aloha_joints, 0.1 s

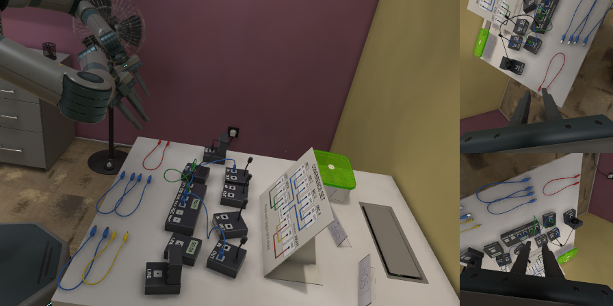R joints 79 36 -96 132 -140 90 -36, 574 -121 317, 58 3 -81, 58 68 44, 30. L joints 66 59 -90 125 38 -59 2, 595 251 244, 54 -18 -82, -83 -29 -48, 30. Torso joints 822. Base. Camera 522 -1332 949, 26 82 -51, 97 -21 15
[1.150, 1.032, -1.564, 2.177, 0.667, -1.038, 0.035, 0.24, 1.386, 0.632, -1.677, 2.308, -2.451, 1.566, -0.620, 0.23, 0.822, 0.000, 0.000, 0.000]

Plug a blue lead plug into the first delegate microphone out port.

[1.150, 1.032, -1.564, 2.175, 0.667, -1.039, 0.035, 0.24, 1.386, 0.632, -1.677, 2.307, -2.451, 1.564, -0.621, 0.23, 0.822, -0.018, -0.061, 0.053]
